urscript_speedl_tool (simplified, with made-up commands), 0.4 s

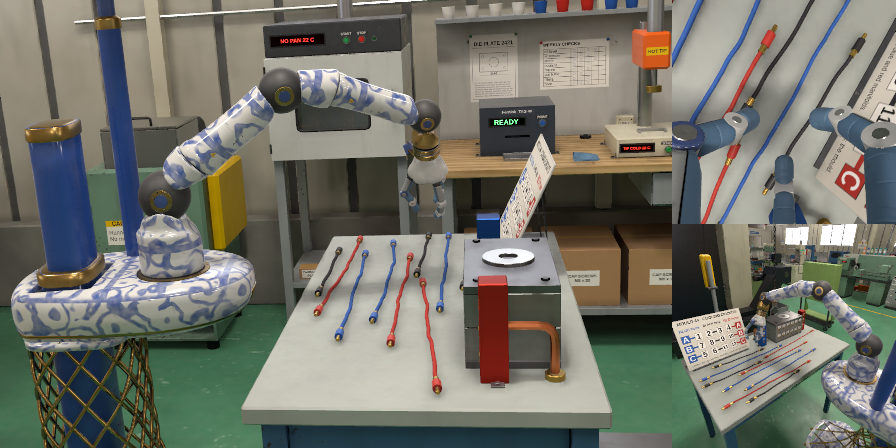R 191 512 2049, 5 91 40, 99 -1 -11, 48, tips 0 -32 147, 28 16 147, -28 16 147. Base. Camera 1525, -2 26 97, 100 6 0

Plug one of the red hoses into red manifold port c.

speedl(in_tool([-0.178, 0.003, -0.076, 0.08, -0.35, -1.01]), a=5)
rq_move(169)
set_thumb([0.000, 0.000, 0.000])
set_index([0.000, 0.000, 0.000])
set_middle([0.000, 0.000, 0.000])
set_base([0.000, 0.000, 0.000])
